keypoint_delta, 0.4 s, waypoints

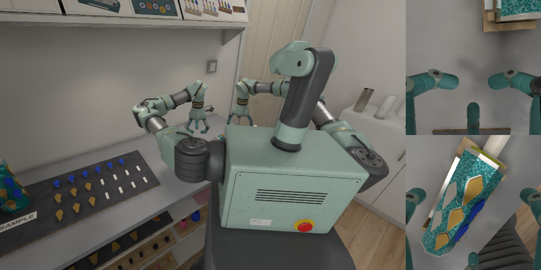R 228 528 916, 1 100 -1, 61 -1 -79, 138, tips 0 -77 146, 66 38 147, -66 38 147. L -6 533 865, 0 100 0, 90 0 -45, 43, tips 0 30 132, 26 -15 133, -25 -15 133. Base. Camera 659, 3 54 84, 100 -5 0

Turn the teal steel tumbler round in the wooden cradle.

R475515491503507494508491487t500499501i500500500m500501500 L459503484502499507496499494t500501500i500500500m500500500 B500500500
